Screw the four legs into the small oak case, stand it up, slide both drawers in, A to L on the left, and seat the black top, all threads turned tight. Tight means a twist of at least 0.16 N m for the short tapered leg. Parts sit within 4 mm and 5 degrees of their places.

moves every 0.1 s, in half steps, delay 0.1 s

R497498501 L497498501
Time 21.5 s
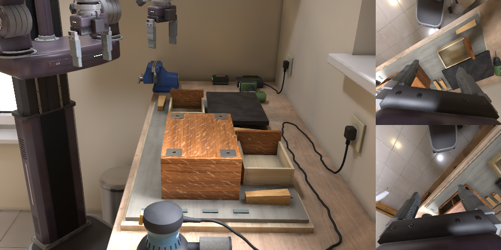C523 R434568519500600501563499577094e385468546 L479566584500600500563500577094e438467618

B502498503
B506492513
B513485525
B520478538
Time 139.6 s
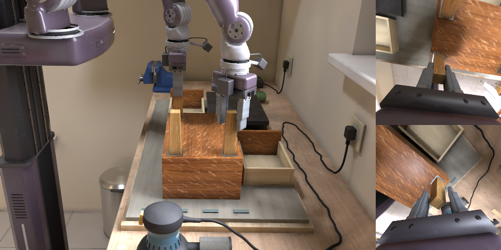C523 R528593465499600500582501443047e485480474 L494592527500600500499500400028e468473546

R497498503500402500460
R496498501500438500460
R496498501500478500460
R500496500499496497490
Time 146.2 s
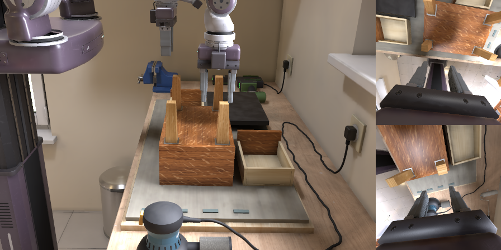C523 R519579469500600500600500491053e472469472 L485562532500600500493500400052e447451553

R500500506 L500500506
R497508501e500510500 L497510501e500510500
R494524498e500526500 L494524498e500528500
R494540498e502542501 L494540498e503542499
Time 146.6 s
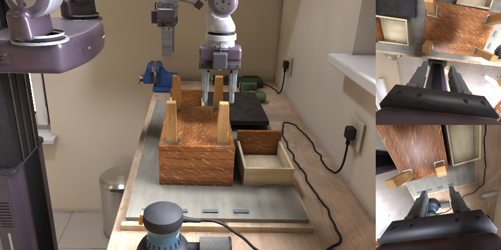C523 R520580470500600500600500491053e472472472 L486564533500600500493500400052e447454553

R498550499e504550499 L498550499e507548498
R499550502e504550499 L499550502e507548498
R499544502e502546501 L499544504e503544499
R497538501e500542500 L497540503e500542500
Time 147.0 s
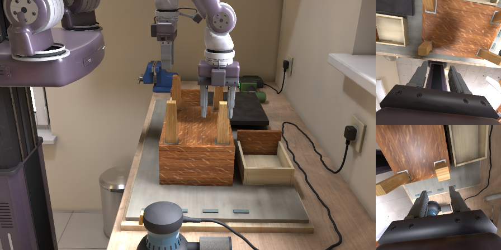C523 R520591470500600500600500491053e473482472 L486574532500600500493500400052e448464552

R496532501e498538499 L496534501e497540501
R496520501e496530501 L496522499e492532504
R497506501
hold
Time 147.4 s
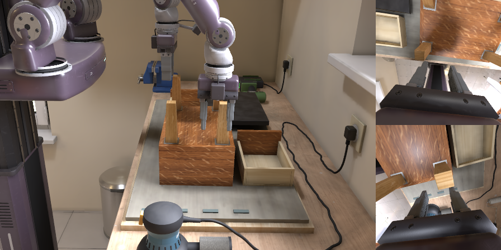C523 R519597470500600500600500491053e472487472 L486581532500600500493500400052e447470553

L499498502
hold
hold
R503494499500494494500 L505494504496482492500
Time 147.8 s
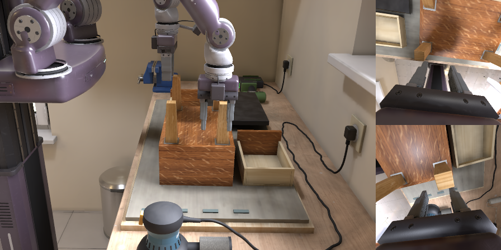C523 R520597470500600500600500491053e472488472 L486580532500600500493500400052e447470553

R510490495498486487500 L513488506492462485500
R513486493498482480500 L520486510487450481500
R515486492496482478500 L523486514484448478500
R516484488495482475500 L529486515478446476500
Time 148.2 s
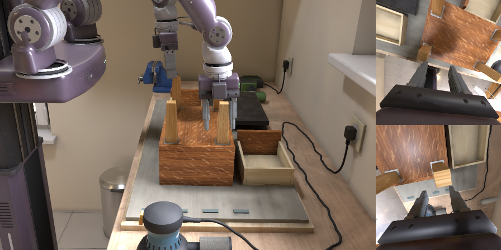C523 R522596469508600499600492499053e470486472 L489579533509599496516494401052e444469555

R517482486493480475500 L533484517475444473500
R514480481488474471500 L536486520476446471500
R512480476482466469500e486490498 L539488523474452469500e478508518
R502482473479460468500 L538490525473458466500
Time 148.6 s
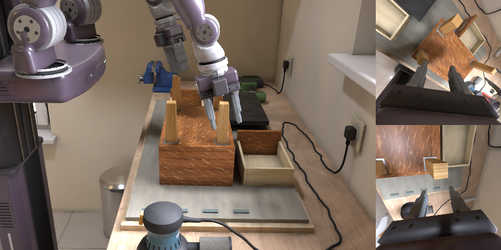C523 R526592465528596497595473516053e465482471 L496576537532594487550472418052e439467560

R492484472475456467500 L542492528470464463500
R483490476472452468500 L544494533468468463500
R477496480470448468500 L542496532465472466500
R475500486472448468500 L543498530460476466500e555524513
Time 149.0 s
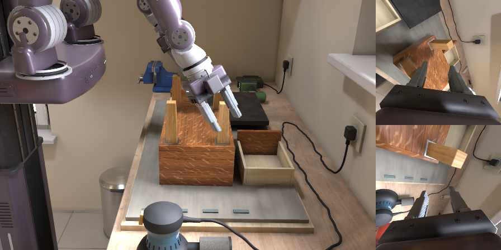C523 R524589459554584494572458556053e455482468 L507575543562576479559438448052e440472564

R473504492472446470500 L543502530457478470500e570534518
R472506495472446470500 L543506530456484473500
R468508501474446469500 L539508529453490477500
R465506504478446470500 L535510528451496482500
